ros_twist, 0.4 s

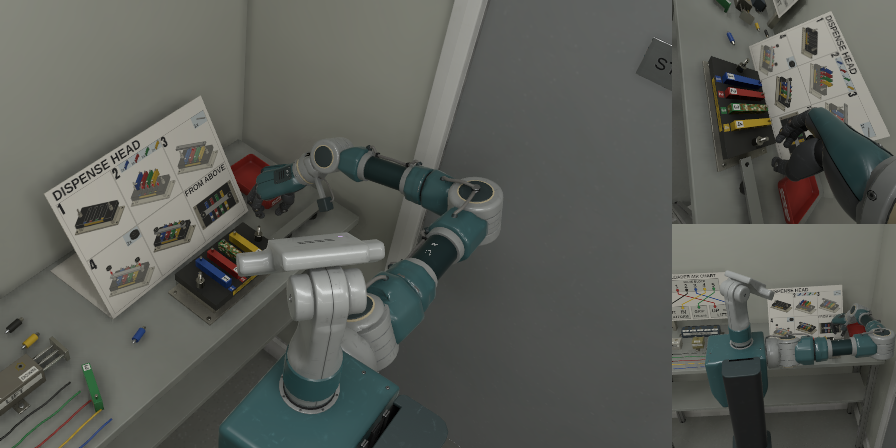R 457 -478 128, 18 -13 -98, 75 66 5, 21, tips 15 28 125, 24 64 126, 6 64 125, -10 40 66, -21 39 59. Base. Camera -190 478 1331, 31 -61 -73, -82 -56 12

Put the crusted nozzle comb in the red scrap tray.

twist: {linear: {x: 0.010, y: 0.092, z: -0.001}, angular: {x: -0.02, y: -0.05, z: 0.71}}
gripper: {position: 0.018}
thumb: {thumb_x: 0.000, thumb_y: 0.002, thumb_z: 0.000}
index: {index_x: 0.000, index_y: -0.002, index_z: 0.000}
middle: {middle_x: 0.000, middle_y: -0.003, middle_z: 0.000}
ring: {ring_x: 0.000, ring_y: 0.000, ring_z: 0.002}
little: {little_x: 0.001, little_y: -0.003, little_z: 0.002}
cmd_vel: {linear: {x: 0.000, y: 0.000}, angular: {z: 0.000}}
